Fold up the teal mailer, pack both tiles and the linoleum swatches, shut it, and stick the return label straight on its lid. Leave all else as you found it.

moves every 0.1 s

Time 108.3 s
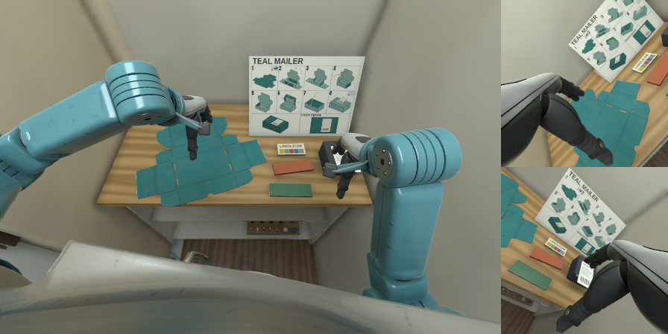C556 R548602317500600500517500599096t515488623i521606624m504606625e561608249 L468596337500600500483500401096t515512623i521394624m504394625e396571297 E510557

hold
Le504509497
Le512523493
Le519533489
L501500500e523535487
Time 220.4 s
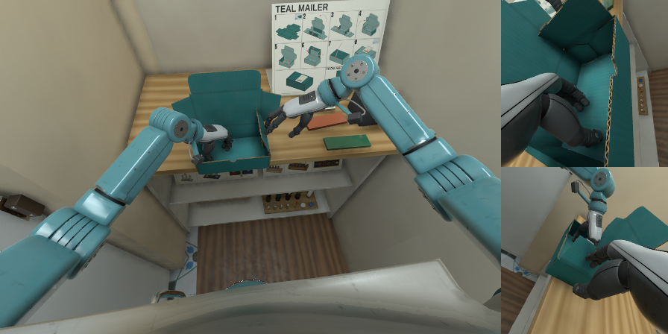C556 R524613356487599500401487508054t515539625i522609623m504606625e587582295 L473635354497600504430500428047t515485625i521422626m504423625e422592275 E492557

R477507510501492506500
R475511505501495503500
R477515501 Lt501499500
R483520499 Li501504500
R488524499m500505500 Lt500500501
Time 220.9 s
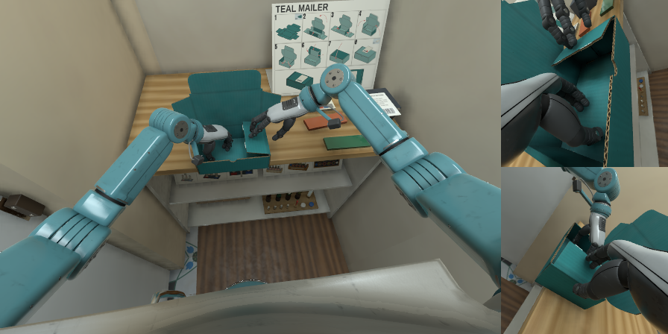C556 R514620357482598501402482502054t515539625i522611622m504605625e578584298 L473635354498600504430501428044t518482624i521422625m504423625e422592274 E492557

R491525500m500506500 Lt499501500
R495525500500500498500m500506500 Lt498501500
R497523500500500497500m500501500 Lt498502500
R498521501500500496500m500496500 Lt497502501
R498514501m500492500
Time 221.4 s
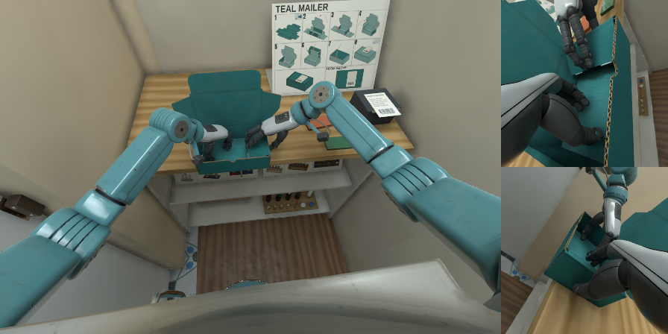C556 R511631357486599501401486502056t515539625i522611622m504610625e574587297 L473635354497600504431501428044t517482624i521422625m504423625e422592275 E492557

Rm500490500 Lt497503501
Rm500489500 Lt496504500
Rm500490501
R501501501t500501499m501492502 Lt495504500
Rt500500499m501497503 Lt496504500
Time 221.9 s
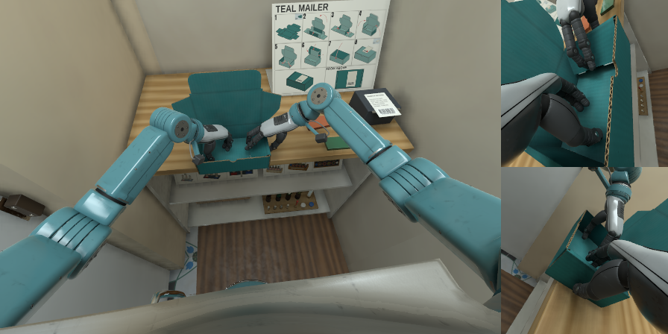C556 R511632357486599501401486502052t515539624i522611622m504602625e574587297 L473635354497600503431501428045t516483624i521423625m504423625e422592275 E492557

Rt499498499m501500503 Lt496504500i501503500
Rt500501499m501504502 Lt496504500
Rt500499501i500492503m500503499 Lt496504500
R500502501t500498501i500491503m499502498
R500502502499499501500t500499501
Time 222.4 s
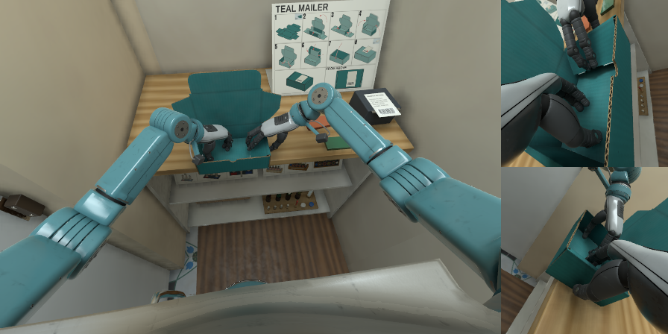C556 R511632357486599500401486502053t515538624i522604625m504607626e574587297 L473635354497600503431501428047t514484624i521423625m504423625e422592275 E492557

R500501503t500501500i500502499 Li501502500
R501501503500500501500t500502500 Lt498503500
R502501503500500501500t500502500m500499500
R502502503500500501500t500502500i499502499
R501501503500500501500t500502500m500498500 Lt499503501
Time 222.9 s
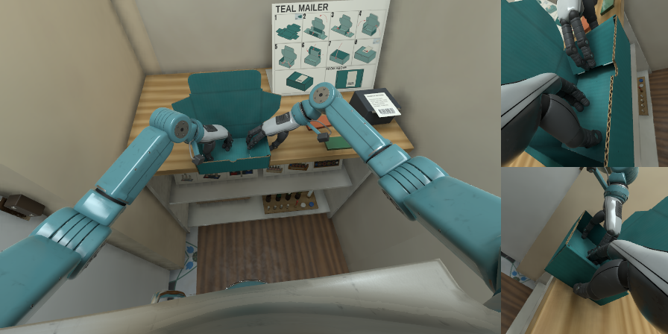C556 R512632358483599500401483501053t515540624i521607623m505608625e573586297 L473635354497600503431501428047t514484624i521422625m504423625e422592275 E492557

R501501503500500501500t500503500i500501500
R501501503500499501500
Rt501507498i500496501m499496501 Lt500503500
R501501502500500501500
R501502503i500496501m499495501
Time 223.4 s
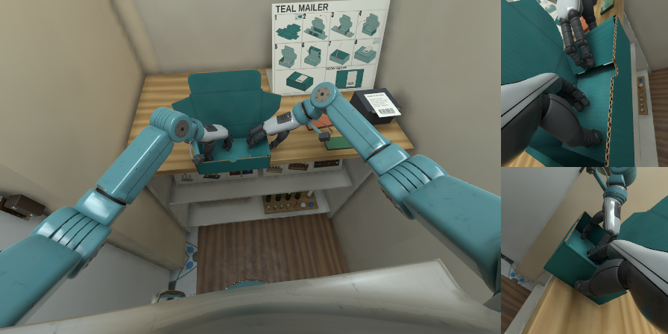C556 R512632359481598500402481499046t516545623i521605624m504607625e573586298 L473635354497600503431500428047t514484624i521422625m504423625e422592275 E492557

R502502503500500501500i500498501 Lt500503500
R501501503500500501500
R501501503500500501500t499501499
R501501503500500501500
hold
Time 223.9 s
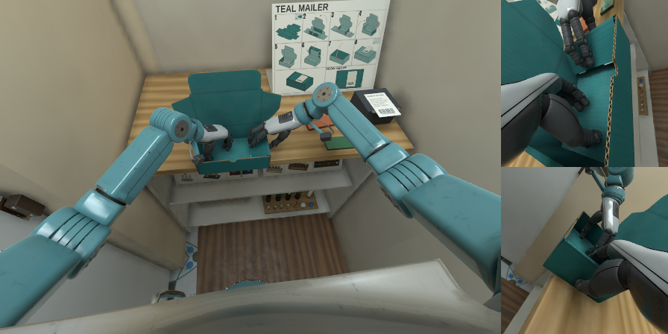C556 R513632360479598500402479499044t515547622i521605624m504606625e572586298 L473635354497600503431500428047t514484624i521422625m504423625e422592275 E492557

R500501501t500501500 Lt501503500
hold
hold
hold
hold
Lt501502501
Li500502501
hold
hold
Lt502503500
Li500502500
hold
Lt502502500
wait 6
Li500501499
R500502501 Lt502501500
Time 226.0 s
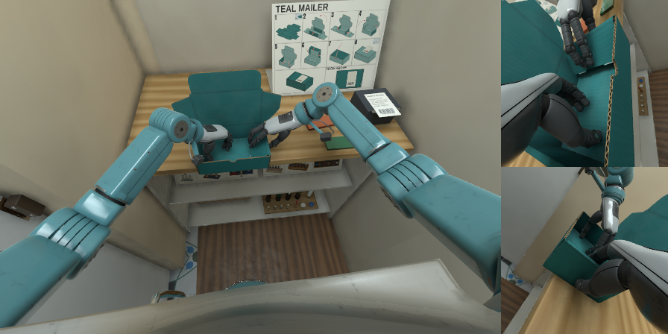C556 R513632360479598500402479499043t515548623i521604625m504606625e572586298 L473635354497600504430501428047t515484624i521422625m504423625e422592275 E492557

hold
Li500502500
Lt503502501
R500502501t500502499i500497501m500496500 Li500503501
hold
Rt500502500
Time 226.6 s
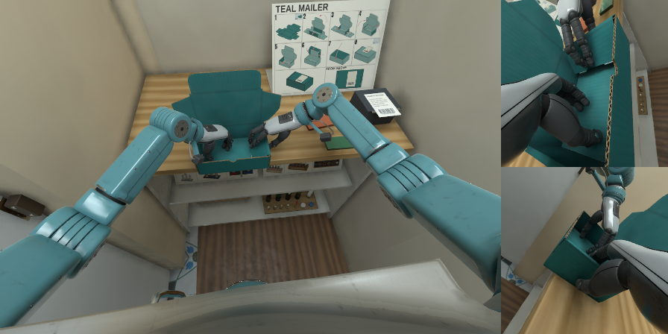C556 R513633360479598500402479499041t515549622i521603625m504605625e572586298 L473635354497600503430500428047t515484625i521422625m504423625e422592275 E492557

Rt500502500
hold
Rt500503500i500498501m500497501
Rt500504499i499497501m500496501
Rt501505498i499496501 Lt503501500
Rt501505497
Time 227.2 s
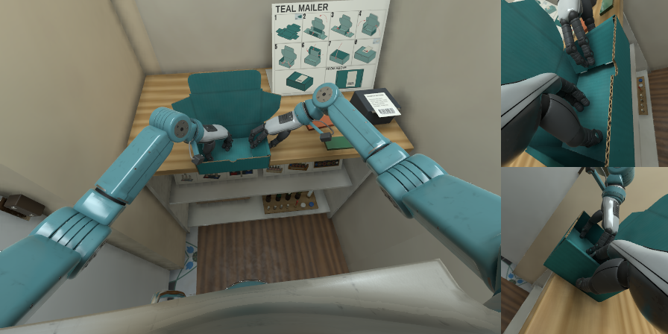C556 R513633360480598500402480499037t515550623i521601626m504603626e572586298 L473635354497600503430500428047t515484625i521422625m504423625e422592275 E492557

Rt501506497i500496501m500496500
R499501501t501507497
Rt501507497i500496501m500496500 Li499502500
Rt501508497i500496501
Rt501509496i500495501m500496500
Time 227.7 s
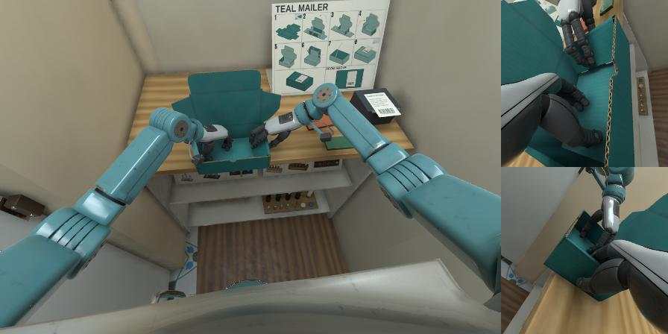C556 R513633360480598500402480499034t516551622i521599626m504601625e572586298 L473635354497600504430500428047t515484624i521422625m504423625e422592275 E492557

Rt501510496i500495501
Rt501511496m500496501
Rt501512495i500495501
Rt501513495m500497501 Li500502501
Rt501513494i500494501m500496500 Li501502501
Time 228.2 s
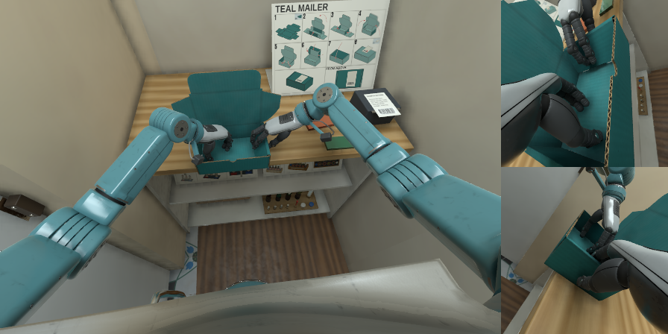C556 R513633360480598500402480499029t515553622i521596627m504598626e572586298 L473635354497600504430501428047t516485624i520423625m504423625e422592275 E492557

Rt502514494 Lt503500500
Rt502515493i500494501m500496499
Rt502516493i500494502
Rt502517492i499491501m500494500 Lt501499500
Rt502516492i499491501m500494500 Li501500500
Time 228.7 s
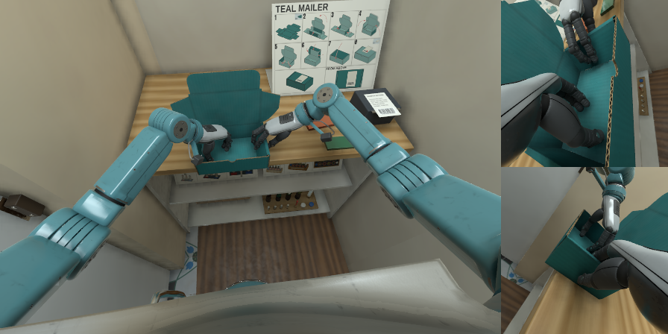C556 R514633360480598500402480499021t516556622i521591628m505593626e572586298 L472635354497600504430501428047t517486624i521424626m504423625e421592274 E492557

Rt502517491i500491500 Lt500498500
Rt502518490i500491500 Li501499500
Rt502519490i500491500m500495500 Lt499498500
R497500501t503520489i500490500
Ri500489500m500494500 Lt498497500
R497500501t503520489 Li501499500
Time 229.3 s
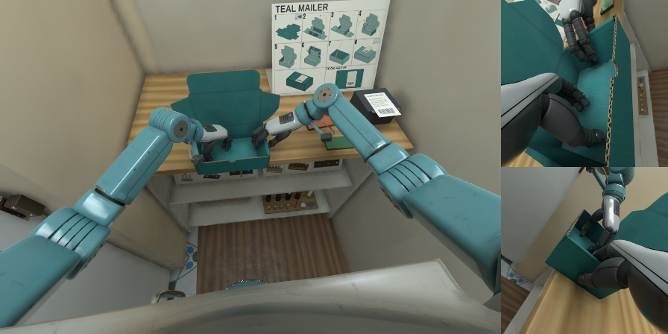C556 R514633360480598500402480499020t516556621i521590627m505592626e572586298 L472635354497600503431500428047t517485624i521423625m504423625e422592275 E492557

hold
R497501501 Lt497497500
Li501499501
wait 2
Ri499489501 Lt497498500
Rt503521488i499488500m500494499
hold
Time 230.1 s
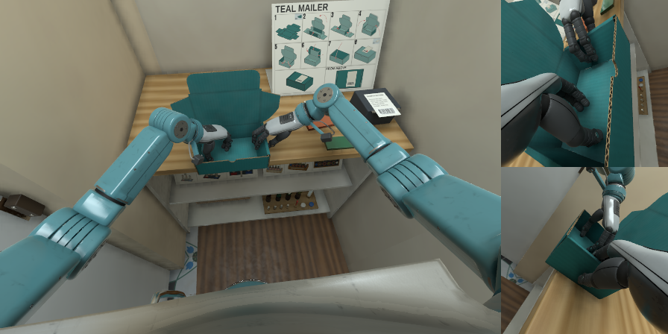C556 R514633360480598500402480499019t516557621i521590627m505592626e572586298 L472635354497600503431500428046t516484625i521423625m504423625e422592275 E492557

hold
Lt497498500i502498501
hold
Lt496498500
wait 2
R498500501499499502500t503523487i500486500m500493500 Li502497500
R498500501499499504500t503523486 Lt498499500
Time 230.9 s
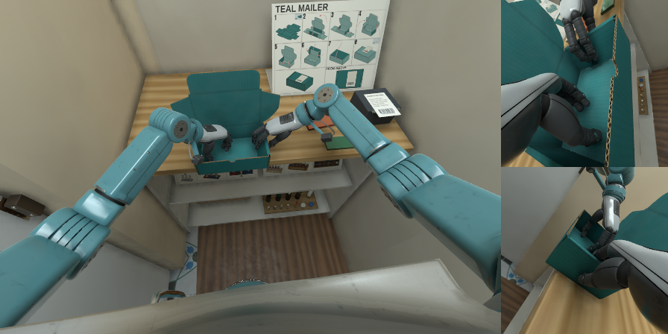C556 R514633360479598500402479499018t516557621i521589627m504591625e572586298 L472635354497600503431500428045t514483625i521423626m504423625e422592275 E492557

R499500501500500505500i500485500 Lt498500500
R499500501500500505500
R499499501500500504500t503522488m500492500 Lt499500500i501497501
R499499501500500504500t503521488 Lt499501500
R500499501500500505500
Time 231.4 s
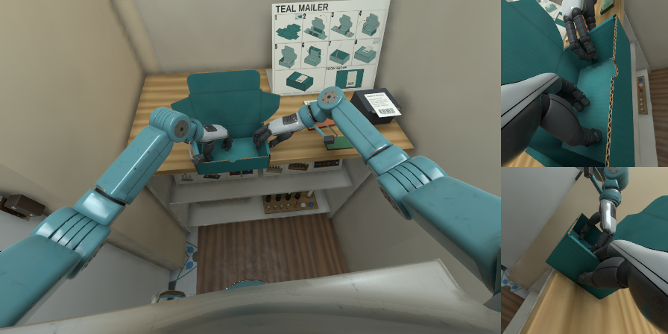C556 R514633360472596500404472499017t516558621i521588627m504590626e572586298 L472635354497600503431500428045t514483625i522423625m504423625e422592275 E492557

R500499502500499505500
R500499502500499504500
Lt499501499
R500499501 Lt500502499
Li500497501
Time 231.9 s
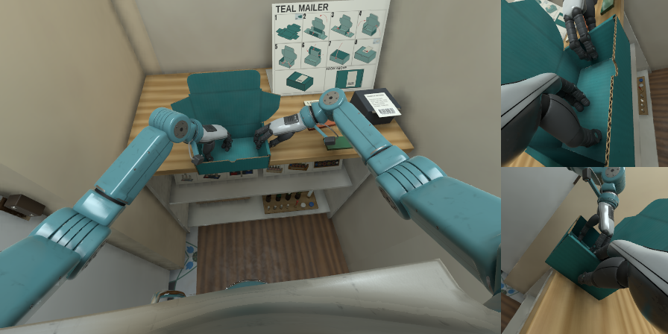C556 R514633360469595499405469498016t516557621i521587627m504589626e572586298 L472635354497600504431501428046t514484624i522423625m504423625e422592274 E492557

hold
Lt501500501
hold
R500498501 Li500496500
R500497501
Rt502521488m500494499
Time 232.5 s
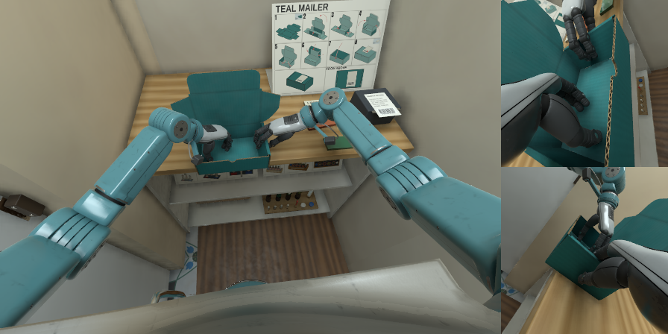C556 R514633360469595499405469498016t516557621i521587627m504589626e572586298 L472635354497600503430500428047t514484624i521422625m504423625e422592274 E492557

hold
Lt502500500i501496501
hold
R500498501500500501500t501512494i500492500m500497500
R500498501500500499500t501507497i500497500m500500499
R501498501500500497500t500504498i500501499m500502499
R501499501500500496500t500502499i499503500m500503500
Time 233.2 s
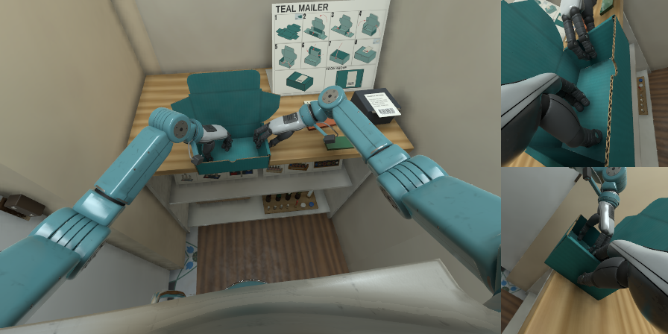C556 R514633360473596500404473498019t516556622i522589626m504591625e572586298 L472635354497600503430500428047t515484624i521422625m504423625e422592275 E492557

R500500501500500494500t500501499i499504499
R499498501500500491500t500499500i499503500m500502500
R499497501500500488500i500502500
R499496501500500486500t500498501i500502500
R499496501500501486500t500499500i500499500m500499500
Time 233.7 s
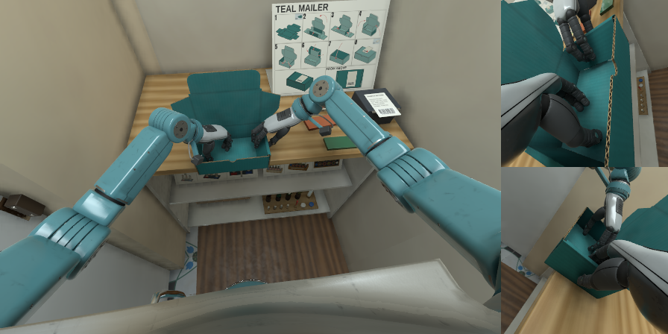C556 R514631360492600500400492498025t515554622i521594626m504595625e572584300 L472635354497600504430501428046t515484624i521422625m504423625e422592275 E492557

R499497501500501486500i500499500 Li500497501
R499498501500500489500 Lt502501501
Rt500499501i500501500
Ri500501500
hold
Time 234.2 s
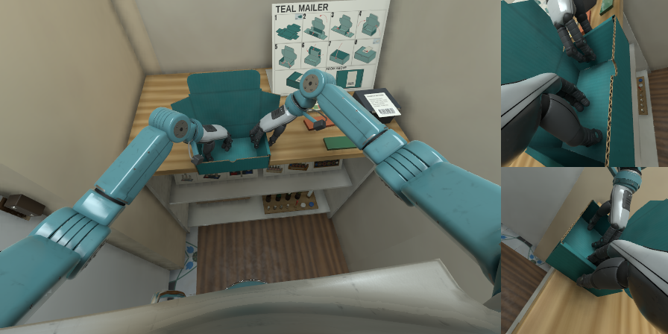C556 R514629360504600501400504498027t515553623i521594626m504595625e571581302 L472635354497600503430500428046t515484625i521422626m504423625e422592275 E492557

R500501501i500499500 L500501501500500500500
Lt503501500
hold
Lt501500499
Lt500500499i500500499
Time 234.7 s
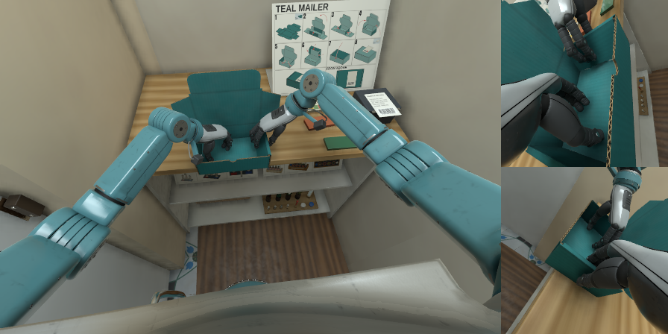C556 R514629360504600501400504498026t515553623i521594626m504595625e571581302 L472635354497600504430501428048t517485624i521420626m504423625e422592274 E492557

Lt499500499
Lt498500500i500501500
L499504499499500501500i500502500
L498510497498500501500t499497500m500501500
R500502500 L498513496497500502500t499499500i500503500m500499500
R500502500
Rm500499500 Li500504500m500499500
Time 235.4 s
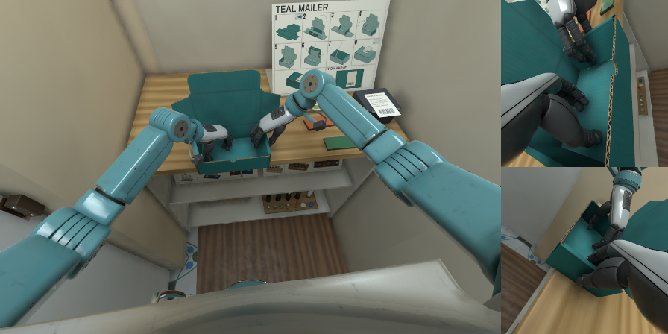C556 R514630360503600501400503498026t515553623i521594626m504595625e571582302 L473635354497600503430500428049t515484624i521419625m504422625e422592275 E492557

Li501505500
hold
L497513497i501506500
hold
R500501501499500501500t501510495i500493501m500495500 Lt500499501i501507500
R501501501499500503500t503522488i499483501m500490500
R500501501500500504500t504528483i499477500m500487499 Li501508500
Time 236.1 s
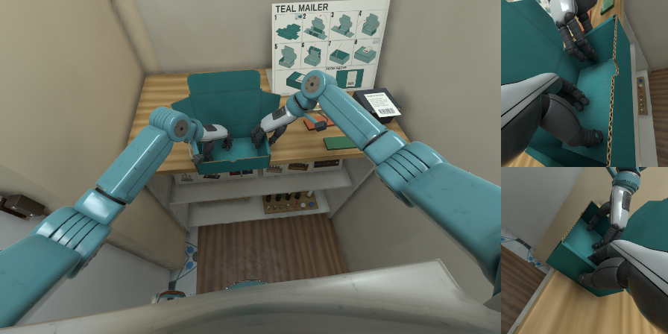C556 R515630360501600500400501498018t516558621i521590627m504592625e571582302 L472635355497600503431500428049t515485625i521420625m504422625e422592275 E492557

R500500500500500505500t504525485 Lt500499500
R499499500500500505500 Li500508500
R498499501500500505500i500483499 Lt500498500i500508500
R498498501500500505500 Li500508500
R498498501500500505500t503521486i500486499 Lt501497500
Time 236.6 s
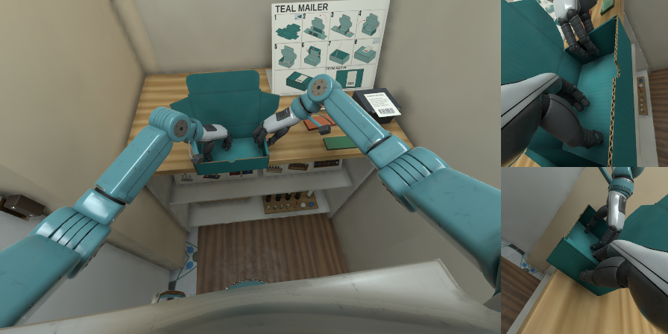C556 R515631360492600500400492498005t517563619i521581627m504584625e572583300 L472635355497600503431500428049t514486625i521423625m504422625e422592275 E492557

Rt503518488i500488499m500495500 Lt501496500
R497496502500500502500
Rt502518488 Lt501495499
Ri499488498m500496499 Lt501494499
Rt502518488i499485496m500492498 Li501505500
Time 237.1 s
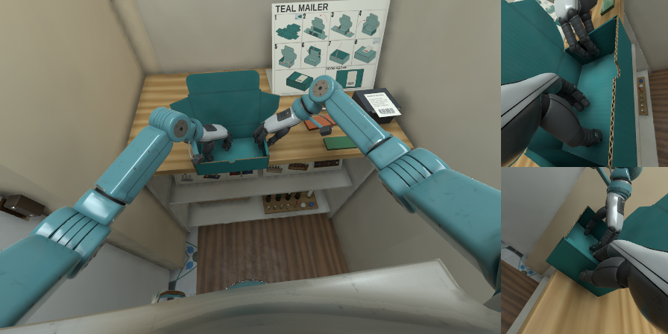C556 R515631359491600499400491498004t516563619i521580627m504583625e572584300 L472635355498600503430501428045t515483624i521424625m504422625e422592275 E492557

R497497501501500502500t501513492i500488498m500494499 Lt501497500
R498499502501500504500t501508496i500493499m500497500
R499501502500500505500t500504498i500497500m500499500 Li501504500
R500504502500500506500t500501499i500499500m500501500 Lt501499500
R501506501500500506500t499501499i500501500 Lt501500500
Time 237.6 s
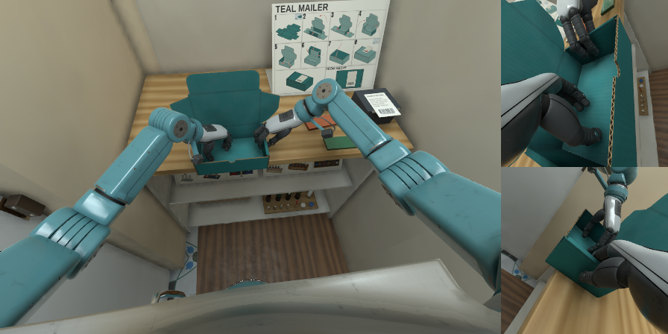C556 R515632360483599500401483498006t516561619i521581626m504583625e573585299 L472635355498600504431501428044t515482624i521423626m504422625e422592275 E492557

R501507501500501506500t499499500i500501500m500501500
R501508501500500506500t499498501i500501500m500501500 Lt500501500
R501508501499500506500t499497501i500501500 Lt500502500i501504499
R502509501499500505500
R503510501500500505500 Lt500503500
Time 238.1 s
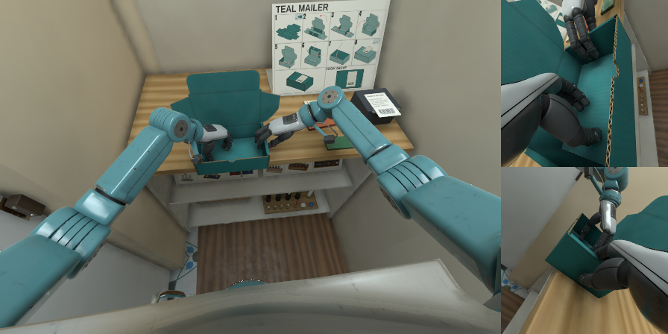C556 R514633360472596500404472498013t515558620i521586626m504584625e572586298 L472635355497600503431500428044t516481624i521422625m504422625e422592275 E492557

R504510501500500504500t501502499i499496500
R504510500 Lt500504501i500504500
Rt501502500i499494500
Rt501501500 Lt500505501
Ri500495501 Lt500506501i501505501
Rt501501499i500494501 Lt500507501i501504501
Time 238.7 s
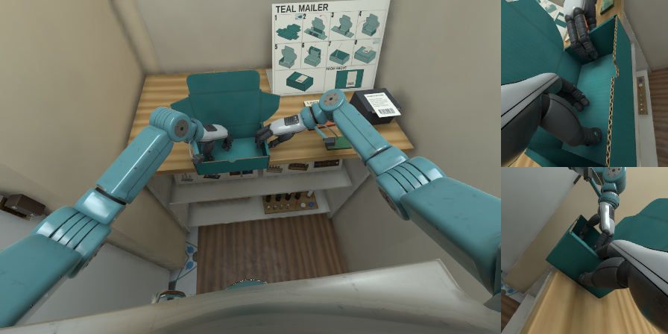C556 R514634360469595500405469498013t516558621i521588625m504584625e572587298 L473635355497600503431500428044t515482624i521422625m504422625e422592275 E492557

R503505500499500496500t501508496i500488501m500497500 L498511496t500510501i501501501m500498500
R502500500499500492500t502511494i500485500m500496499 L499509497t500509500
R500497500500500489500 L500507498498499502500t500508500i501500500
R499494500500500488500t502511495 L500504499t500503500
R498491499500500489500i499495500m500497500 L501501499t500497500i500499500
